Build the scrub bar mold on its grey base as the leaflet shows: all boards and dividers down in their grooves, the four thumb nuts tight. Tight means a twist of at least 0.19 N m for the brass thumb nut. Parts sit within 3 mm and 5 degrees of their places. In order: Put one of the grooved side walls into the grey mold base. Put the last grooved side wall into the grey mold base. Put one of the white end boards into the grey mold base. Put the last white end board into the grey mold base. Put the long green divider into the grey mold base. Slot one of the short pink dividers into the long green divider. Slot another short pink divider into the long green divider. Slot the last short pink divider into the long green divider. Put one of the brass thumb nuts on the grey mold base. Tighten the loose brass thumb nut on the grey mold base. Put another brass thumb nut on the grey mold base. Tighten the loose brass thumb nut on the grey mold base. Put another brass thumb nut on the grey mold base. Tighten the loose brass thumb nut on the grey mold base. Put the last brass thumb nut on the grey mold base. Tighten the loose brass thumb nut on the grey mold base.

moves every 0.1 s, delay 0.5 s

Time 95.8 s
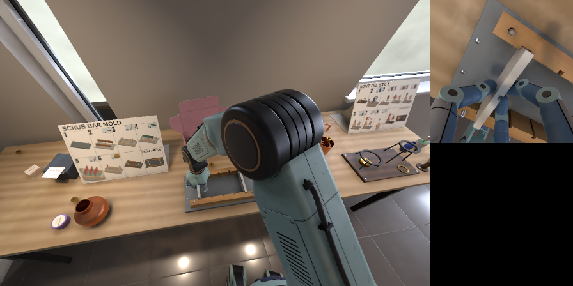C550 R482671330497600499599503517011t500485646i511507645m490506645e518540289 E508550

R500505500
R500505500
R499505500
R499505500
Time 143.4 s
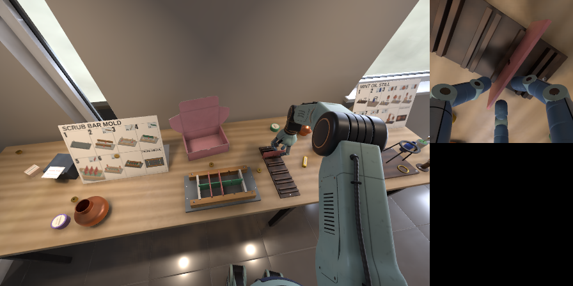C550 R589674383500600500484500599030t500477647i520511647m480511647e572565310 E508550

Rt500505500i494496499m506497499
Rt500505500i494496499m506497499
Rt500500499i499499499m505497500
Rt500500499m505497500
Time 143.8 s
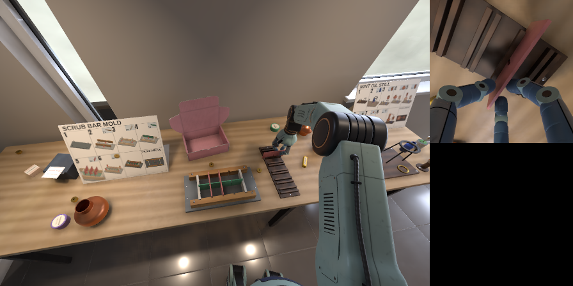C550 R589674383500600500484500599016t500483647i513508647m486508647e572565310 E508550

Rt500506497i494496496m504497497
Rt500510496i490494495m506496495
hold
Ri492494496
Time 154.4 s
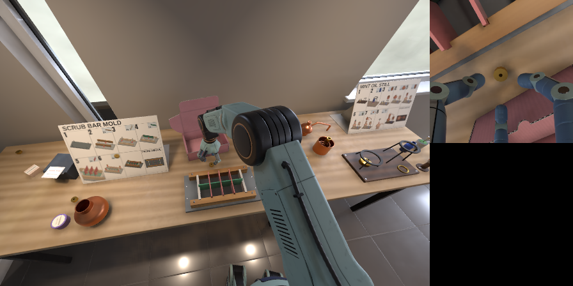C550 R495672368501600499432501573049t500467647i528516647m472516647e524557304 E508550

R500501500
R501503500
R501505499
R501506499
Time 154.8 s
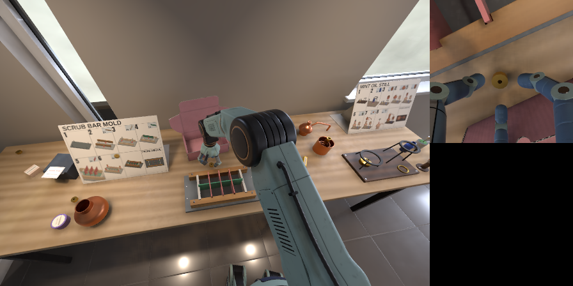C550 R495677368500600500429500570049t500467647i528516647m472516647e523561305 E508550

R501506499
R501505499
R500505499
R500506500
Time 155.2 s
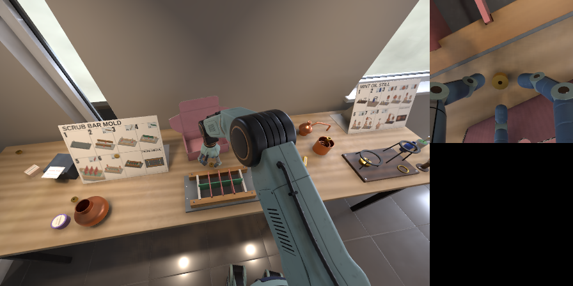C550 R495678368500600500429500570049t500467647i528516647m472516647e523561305 E508550

R500506500
R500505500
R500504500
R500505500
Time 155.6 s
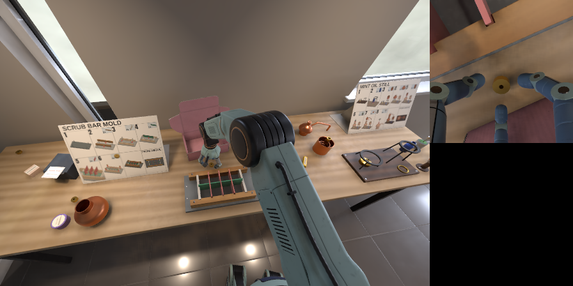C550 R495680367500600500429500570049t500467647i528516647m472516647e523562306 E508550

R500505500
R500505500
R500505500
R500500500
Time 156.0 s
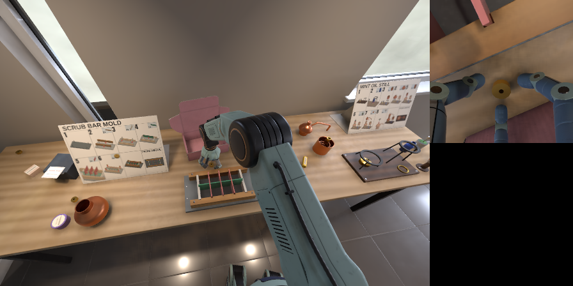C550 R495683367501600500429500570049t500467647i528516647m472516647e523563307 E508550

Rm500501500
hold
hold
hold
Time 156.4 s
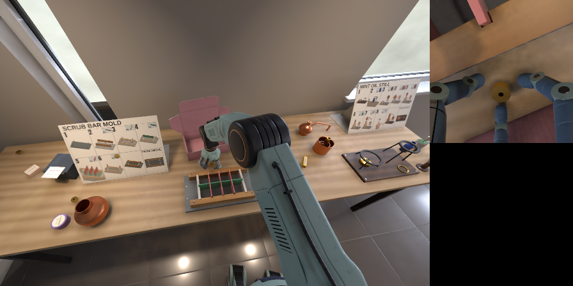C550 R495684368500600501429500570049t500467647i528516646m472516647e523564307 E508550

hold
R500499500t500510500i492495500m508495500
Rt500512500i490494500m510494500
Rt500513500i489494500m511494500
Rt500511500i489494500m511494500
Rt500504498i496498498m504497498
Rt500506497i492495496m508495496
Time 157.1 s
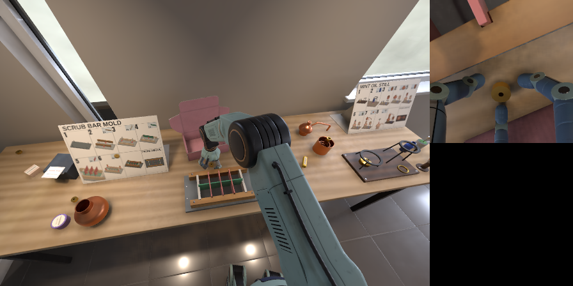C550 R495684367500600500429500570049t500467647i528516647m472516647e523564307 E508550

Rt500510495i488493493m512493493
hold
R500498500t500509496
R500489500m512493494
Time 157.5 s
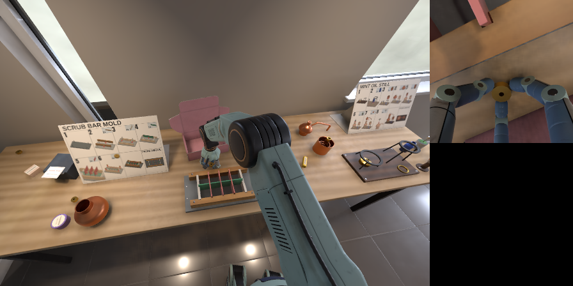C550 R495684367500600500429500570023t500482647i517510647m483510647e523564307 E508550

R500477500500498500500
R500463500500489500500
R501454499500480500500
R502450498499472500500
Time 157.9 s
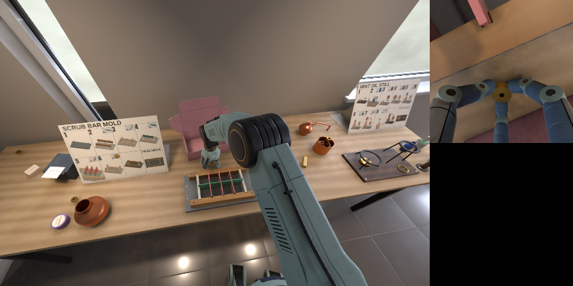C550 R495684367500600500429500570020t500483646i516509646m484510646e523564307 E508550

R505452495499466500500
R513457486499462500500
R523467477499461500500
R531480470500463500500
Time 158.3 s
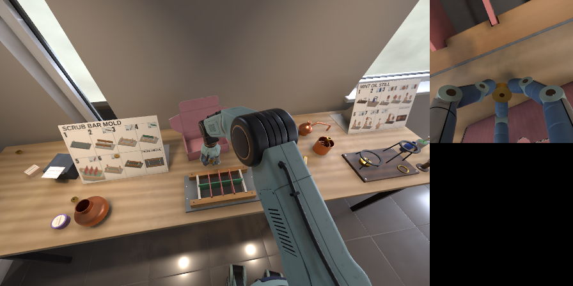C550 R495674367500600501424500565020t500483646i516509646m484510646e524558304 E508550

R535490466500467500500
R535496465499470499500
R536499465499471499500
R536501464499470500500i489495495m512492494
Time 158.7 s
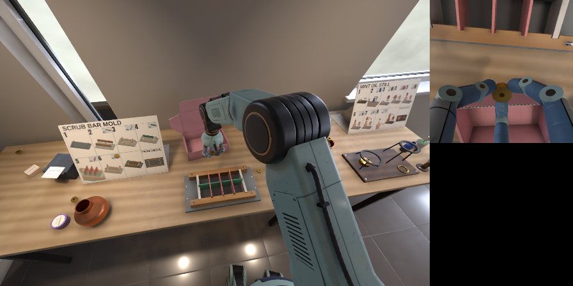C550 R498653364500600501402500521020t500483646i516509646m484510646e528544296 E508550

R536501464499469500500
R537502464499468499500
R535507465499468499500
R531518469499465499500
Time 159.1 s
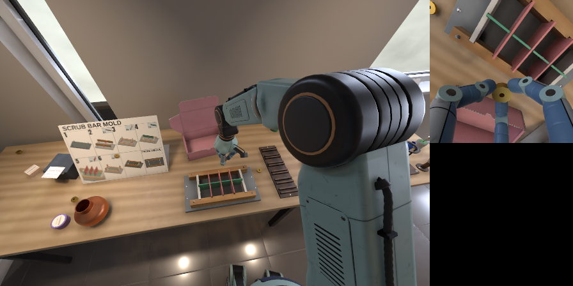C550 R513647350500600501405500469019t500483646i516509646m484510646e537530286 E508550

R525528475499462499500
R515530486500468500500
R506525494500478500500
R501514498500489500500
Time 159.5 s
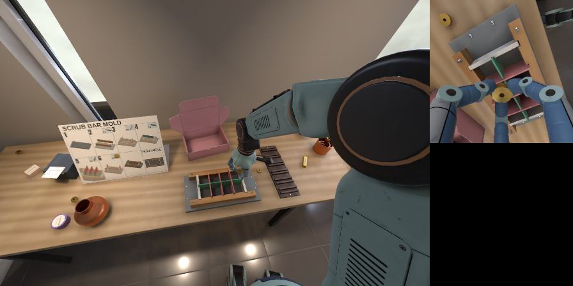C550 R529648334499600500429500429019t500483646i515509646m484509646e545522276 E508550

R500504500
hold
hold
R500500500500500499500
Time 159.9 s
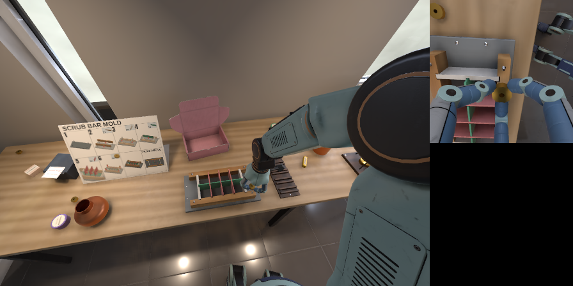C550 R540658324500600500473500404019t500483646i515509646m484509646e548522277 E508550

R501502500500498499500
R502504500500497500500
R503505501500497500500
R503505501500497500500
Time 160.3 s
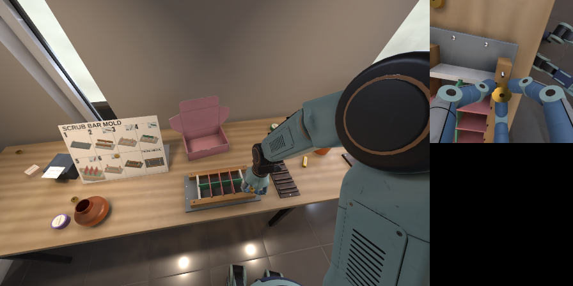C550 R540662323500600500483500401019t500483646i515509646m484509646e548524280 E508550

R503504501500496500500
R503504501500496500500
R503504501500497500500
R502505501500498500500
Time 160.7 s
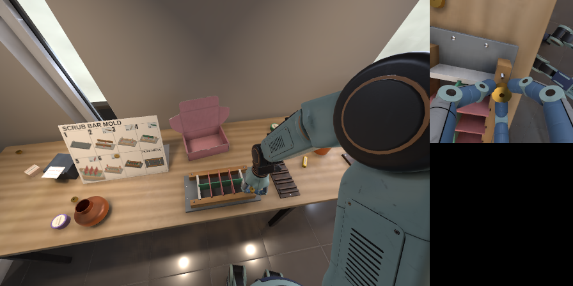C550 R541663323500600500485500401019t500483646i515509646m484509646e548524280 E508550

R500506500
R500506500t500508497i489496495m513492493
R500505500
R500505500
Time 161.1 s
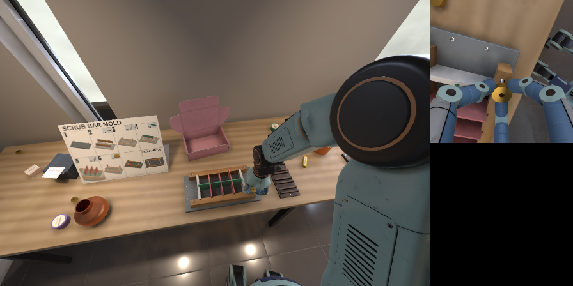C550 R542665324500600500491500400019t500483646i515509646m484509646e549526282 E508550

R500505500
R500503500
R500500500
hold
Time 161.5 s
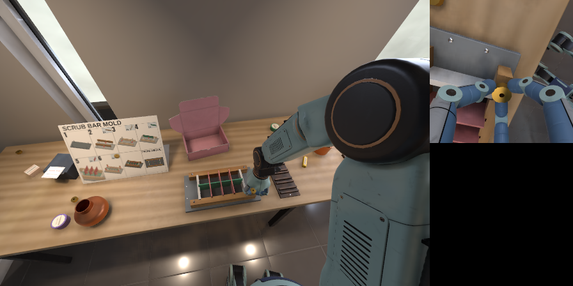C550 R542668324500600500493500400019t500483646i515509646m484509646e549527284 E508550

hold
hold
hold
hold
R500500501500523500500t499506497i492496496m511494494
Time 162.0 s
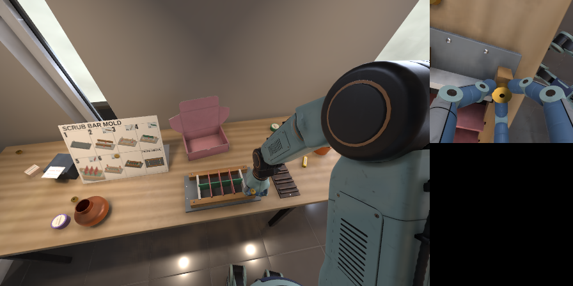C550 R542669324500600500493500400019t500484646i515509646m484509646e548528285 E508550

R500500501500546500500t499505498i493497497m510494495
R500500500500552500500t499506497i491496496m511493494
R500500500500553500500i489496495m512491494
R500500501500554500500t499508496i487495494m513491493
R500500501500553500500i486495494m513490493
R500500501500554500500
R500500501500554500500
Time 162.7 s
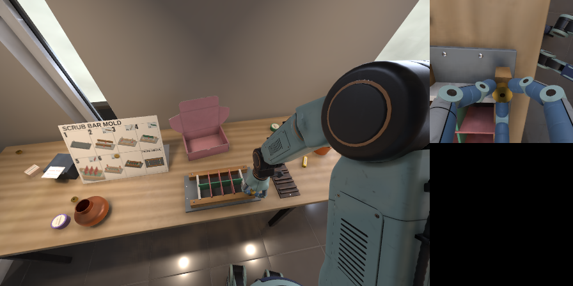C550 R542669324500600500459500409020t500484646i516509646m484510646e549528285 E508550

R500500501500554499500
R500500502500554499500
R500500502501553500500
R500500502501554500500
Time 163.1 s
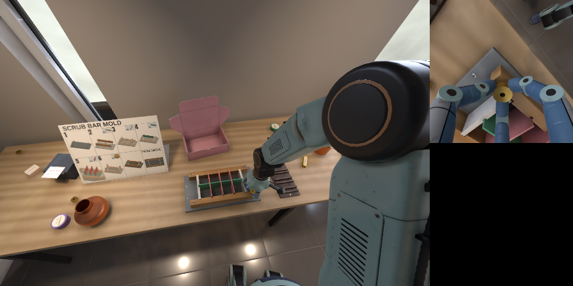C550 R542669324500600500406500467019t500484646i517509646m485510646e549528285 E508550

R500500502500555500500t500509496i485497494m511491493
R500500502500554500500
R501500502501553500500
R501500502501553500500
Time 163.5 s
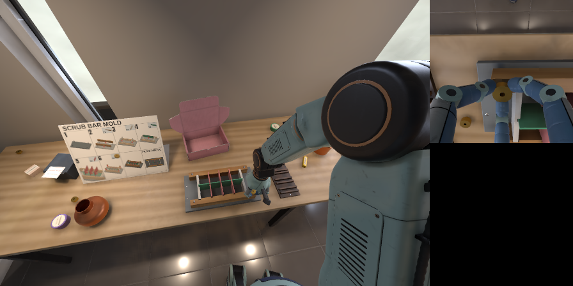C550 R542669323500600499411500547019t500483646i517508646m485510646e549528285 E508550

R501500502501554500500
R501500502500553500500
R501500501500554500500t500511495i486499494
R501500501500554500500
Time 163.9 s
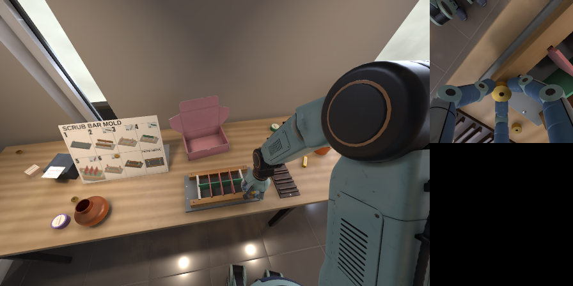C550 R542669323500600500474500597019t500482646i517508646m485509646e549528285 E508550

R501500501501554500500
R502500501501554499500
R501500501500553499500
R501500501500554500500
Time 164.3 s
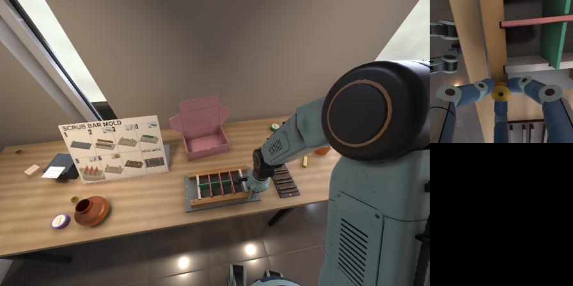C550 R542669324500600500553500585019t500482646i516507646m485508646e549528285 E508550

R501499501500554500500
R501500500500554500500t500508497i492497496m511494495
R501500500500553500500t500502499i497499499m504498498
R501499500500546499500t500498500i501500500m499500500
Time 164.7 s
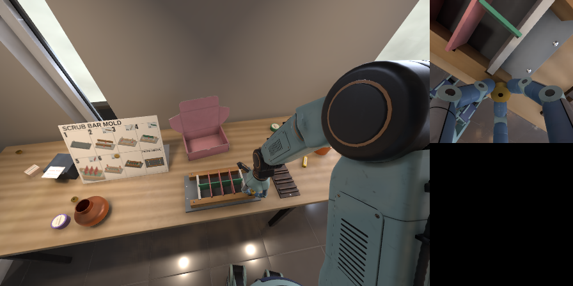C550 R542669324500600500598500519019t500482646i515508646m483508646e549528285 E508550

R501500500500508499500t500496500i503502500m498501500
R500500500500467500500t500495500i504503500m496502500
R500500500500450500500t500490500i509505500m492506499
R500500500500447500500i508504501m493505500
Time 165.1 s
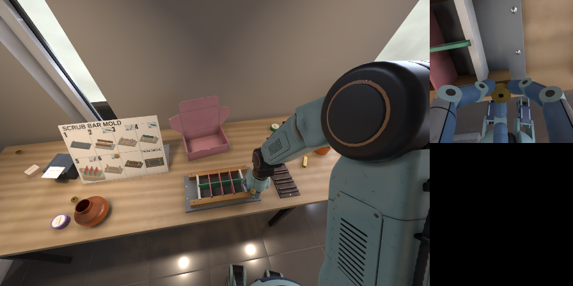C550 R542669324500600500581500441019t500483646i514509646m483508646e549528285 E508550

R500500500500447500500m496503500
R500500500500446500500
R500500500500446501500m501501500
R500500500499446501500i501500500
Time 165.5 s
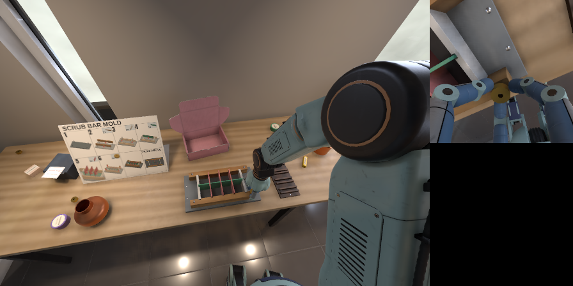C550 R542669324500600500572500430026t500479646i517511646m480510646e549528285 E508550

R500500500500447500500
R500500500500447500500
R500500500500445500500
R500500500500446500500
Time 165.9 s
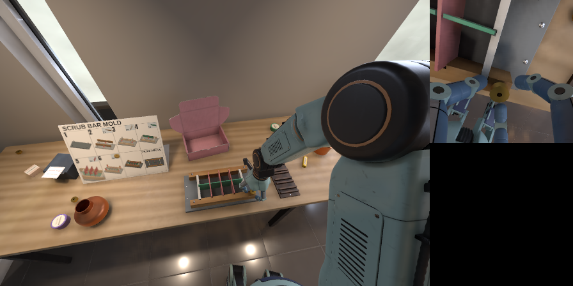C550 R542669324501600500600499505042t500471646i524514647m474514646e548528285 E508550

R500500500500446500500
R500500500500446500500
R500500500499447500500
R500500500499446500500
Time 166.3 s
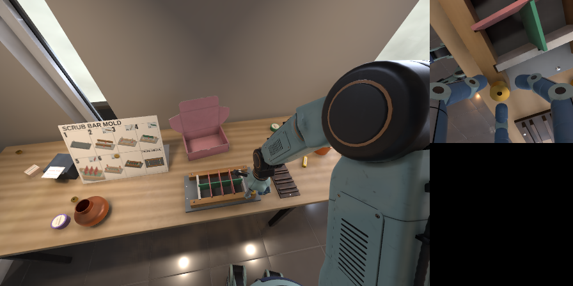C550 R542669324500600500565500576042t500471646i525514647m475515646e549528285 E508550

R500500500500447500500
R500500500500446500500
R500500500500446500500
R500500500500446500500
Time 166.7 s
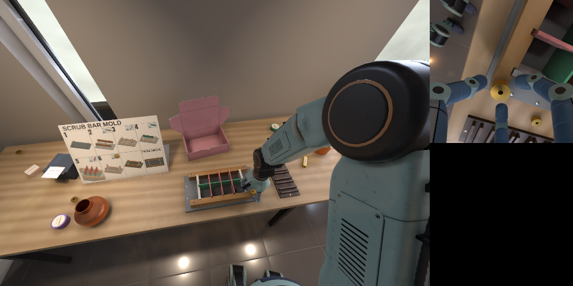C550 R542669324500600501488499599043t500471646i525514647m475515646e549528285 E508550

R500500500500447500500
R500500500500447500500
R500500500500446500500
R500500500500446500500
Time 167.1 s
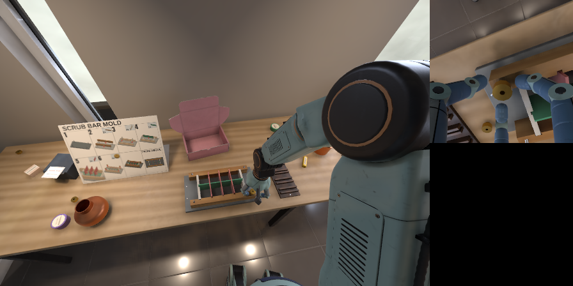C550 R542669324500600500419500559043t500471646i525514647m475515646e549528285 E508550

R500500500500447500500
R500500500500447500500t500505500i495497500m504497500
R500500500500446500500t500511500i490494500m509494500
R500500500500449500500t500511500i489494500m509494500
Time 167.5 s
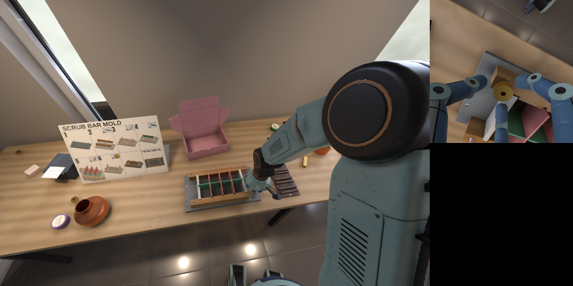C550 R542669324500600500402500480043t500471646i525514647m475515646e549528285 E508550

R500500500500469500500t500511500i490495500m510494500
Rt500504500i495497499m501499500
R500500500500499500500t500500499i497498499m502500499
Rt500504498i492495496m508497496
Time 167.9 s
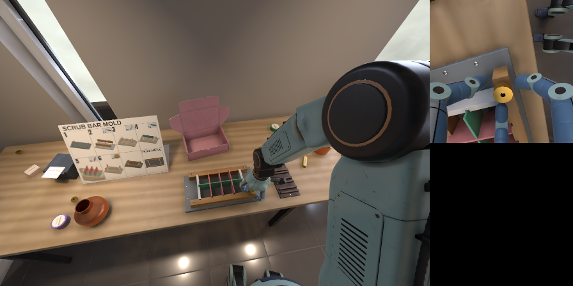C550 R542669324500600500447500415041t500472646i524514647m475515646e549528285 E508550

R500501500500504500500t500507496i489493493m512494494
R500500500500523500500t500507497i489494494m512495495
R500500500500543500500m511495495
R500500501500552500500m511494495
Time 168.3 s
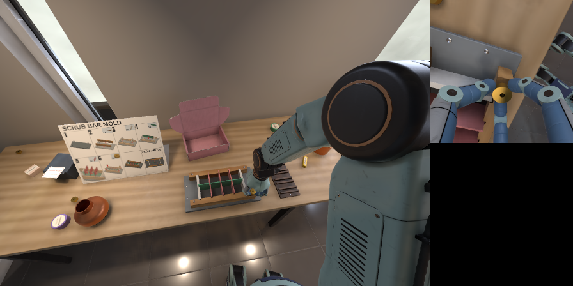C550 R542669324500600500493500400021t500483647i516509648m482509648e549528285 E508550

R500499501500554500500t500507496i486495493m512492494
R500499501500555500500t500508496i484494492m513491493
R500500501500554500500t500509496
R500500501500553500500
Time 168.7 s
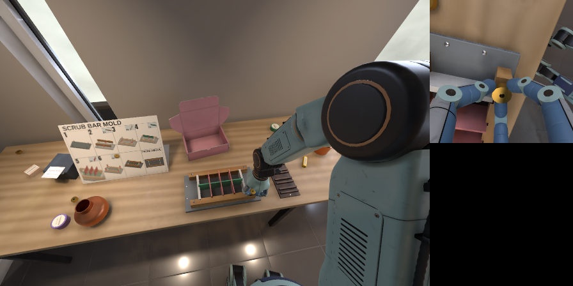C550 R542669324500600500479500402020t500483646i515508647m483510646e549528285 E508550

R500499502500553499500i483495492m512490493
R500499502500554499500
R500499502501554500500
R500499502501554500500
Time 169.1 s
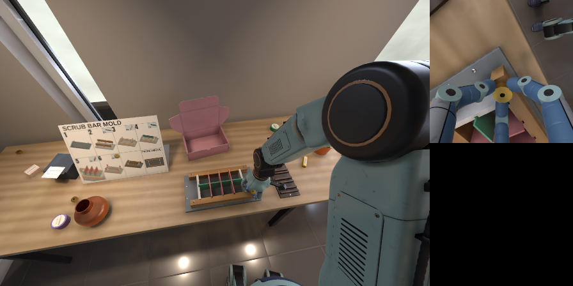C550 R542669324500600500414499449019t500484645i516507647m484510646e549528285 E508550

R500499503501554500500i482496492
R500499503500553500500
R501499503500554500500
R501500503501553500500
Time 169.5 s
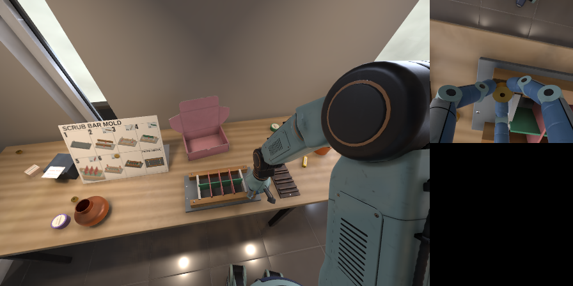C550 R542669323500600499404500528019t500484646i516507647m484510646e549528285 E508550

R501499502501554499500i482497492m511492494
R502499502500553500500
R502500502500554500500
R502499502501554500500
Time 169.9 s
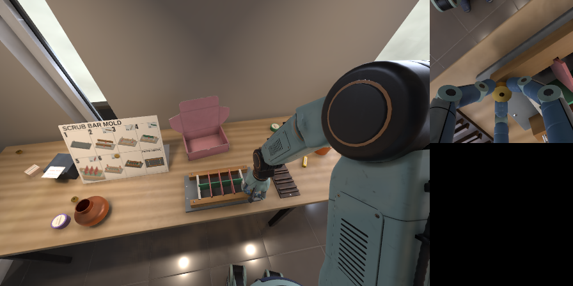C550 R542669323500600500455500589019t500483646i516507647m484509646e549528285 E508550

R502499501501554499500
R502499501500554499500i483499492
R502499501500553500500
R502499500500554500500
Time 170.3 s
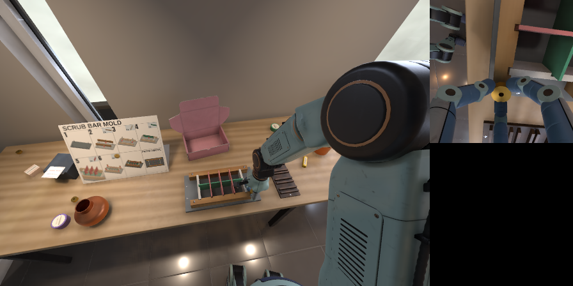C550 R542669323500600500534500594019t500482646i516507647m484508646e549528285 E508550

R502499500500554500500t500511495i485497493
R501499500500554499500
R501499500500553499500t500508496i489497495m511495495
R501499500501554500500t500502499i496499498m504498498
